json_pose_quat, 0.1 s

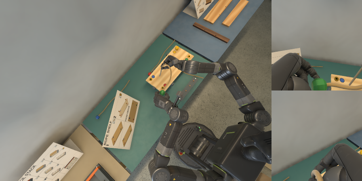R 649 -147 1261, 45 50 -74, 70 -71 -5, 0, tips 16 35 125, 17 51 125, 6 45 63, -10 43 56, -22 42 51. L 533 13 1290, 27 -58 -77, -91 -42 -1, 13, tips 16 -27 124, 15 -65 125, 7 -45 63, -10 -43 56, -22 -42 51. Base. Camera 397 249 2162, 30 -16 -94, -76 -64 -13
{"right": {"position": [0.649, -0.147, 1.261], "rotation": [0.158, -0.868, -0.343, -0.324], "gripper": 0.000, "thumb": [0.016, 0.035, 0.125], "index": [0.017, 0.051, 0.125], "middle": [0.006, 0.045, 0.063], "ring": [-0.010, 0.043, 0.056], "little": [-0.022, 0.042, 0.051]}, "left": {"position": [0.533, 0.013, 1.290], "rotation": [0.182, 0.792, -0.506, 0.289], "gripper": 0.013, "thumb": [0.016, -0.027, 0.124], "index": [0.015, -0.065, 0.125], "middle": [0.007, -0.045, 0.063], "ring": [-0.010, -0.043, 0.056], "little": [-0.022, -0.042, 0.051]}, "base": [0.000, 0.000, 0.000]}

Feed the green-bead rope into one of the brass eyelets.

{"right": {"thumb": [0.018, 0.064, 0.113], "index": [0.022, 0.023, 0.111], "ring": [-0.010, 0.044, 0.056]}, "left": {"gripper": 0.000, "thumb": [0.018, -0.052, 0.115], "index": [0.019, -0.041, 0.117], "ring": [-0.011, -0.044, 0.055]}}
